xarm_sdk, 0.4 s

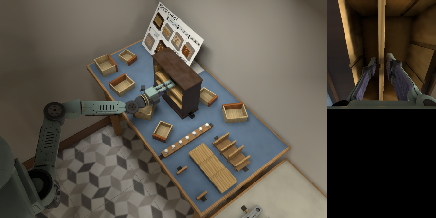R 996 203 134, 100 0 -1, 1 0 100, 26. Base. Camera 385 -595 1339, 34 47 -82, 81 -58 0
arm.set_servo_cartesian([995.6, 203.1, 134.4, 90.6, 0.0, 89.8])
arm.set_gripper_position(183)
base.move(0.0, 0.0, 0.0)

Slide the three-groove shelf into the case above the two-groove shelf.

arm.set_servo_cartesian([964.9, 200.9, 134.0, 90.5, 0.0, 89.8])
base.move(-0.2, 0.0, 0.0)
